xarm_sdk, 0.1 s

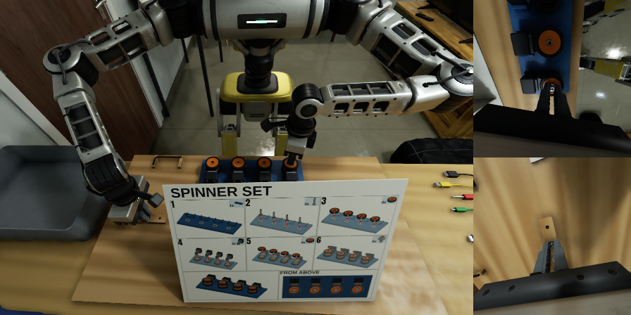R 472 -312 39, 0 0 -100, 100 0 0, 9. L 301 98 82, 0 -1 -100, -96 27 0, 9. Base. Camera 701 -24 593, -62 -6 -78, -5 100 -4
right.set_servo_cartesian([472.5, -312.4, 39.1, 179.8, 0.1, 90.0])
right.set_gripper_position(66)
left.set_servo_cartesian([301.0, 97.9, 82.4, -180.0, -0.4, -105.5])
left.set_gripper_position(68)
base.move(0.0, 0.0, 0.0)

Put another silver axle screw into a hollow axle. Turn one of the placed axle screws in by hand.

right.set_servo_cartesian([472.5, -312.4, 44.1, 179.9, 0.1, 90.0])
right.set_gripper_position(0)
left.set_servo_cartesian([301.0, 97.9, 82.5, -180.0, -0.4, -122.0])
left.set_gripper_position(46)
